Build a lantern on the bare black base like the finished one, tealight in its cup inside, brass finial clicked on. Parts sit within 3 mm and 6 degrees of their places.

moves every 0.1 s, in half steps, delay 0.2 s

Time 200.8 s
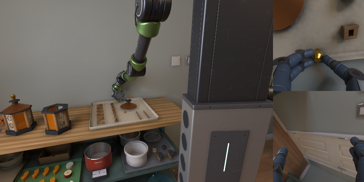C517 R638564517508553584505415553126t500425646i512574647m488574647e627558402 L456618567500598520400500500019t500518644i512482645m488482645e499536477

Lt500490500i500510500m500510500
Lt500490497i500507498m500506498
Lt500499500i500502500m500501500
Lt500488495i500508497m500509497
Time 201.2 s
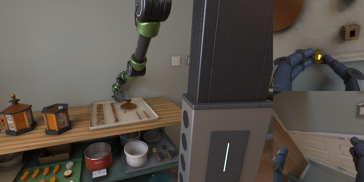C517 R638564517508553584505415553126t500425646i512574647m488574647e627558402 L456618567500598520400500500017t500517646i512483647m488483647e499536477

Lt500475488i500519492m500520492
Lt500465478i500528486m500529486
Lt500467479i500528486m500529485
L499494497t500468480m500530485
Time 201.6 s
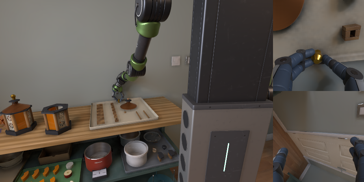C517 R638564517508553584505415553126t500425646i512574647m488574647e627558402 L456618567500598520400500500013t500514644i512484646m488484646e499536477

L499480497t500470482i500529486
L501464498
L501450498
L502448497
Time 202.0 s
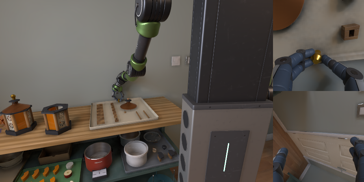C517 R638564517508553584505415553126t500425646i512574647m488574647e627558402 L456617567500598520400500500012t500513644i512484646m488484646e499536477

L502460497
hold
hold
hold
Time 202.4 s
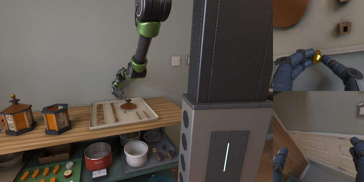C517 R638564517508553584505415553126t500425646i512574647m488574647e627558402 L456610567500598521400500500012t500513644i512484646m488484646e500539474

hold
L511490486501500498500
L521482471499498497500
L541468448499496494500
L557456427497494493500
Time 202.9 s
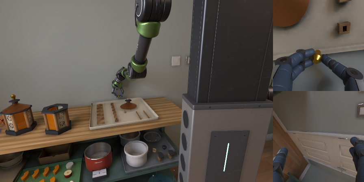C517 R638564517508553584505415553126t500425646i512574647m488574647e627558402 L457609566500598521400500500012t500513644i512484646m488484646e500539474

L572444406498492492500
L583438394497492491500
L585440390498492489500
L578450401495492490500
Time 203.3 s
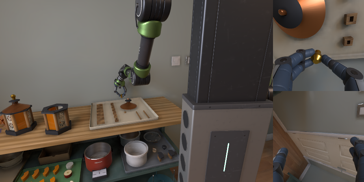C517 R638564517508553584505415553126t500425646i512574647m488574647e627558402 L465602555503598520400504497012t500513644i512484646m488484646e505547463

L559476424497494491500
L540500449
L520512472498498496500
L509510487
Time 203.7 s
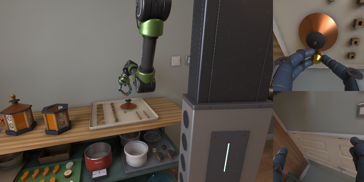C517 R639564517508553584505415553126t500425646i512574647m488574647e627558402 L477596540507598519401509493012t500513644i512484646m488484646e511554449

hold
hold
Lt500470483i500529485m500531484
hold
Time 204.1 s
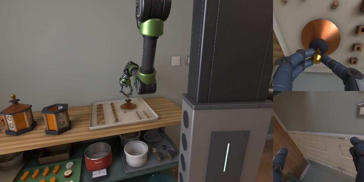C517 R638564517508553584505415553126t500425646i512574647m488574647e627558402 L479597538508598518401510492012t500513644i512484646m488484646e512555446

L501500498
L503506499
L503510499
L503514499
L501516498
L501518498
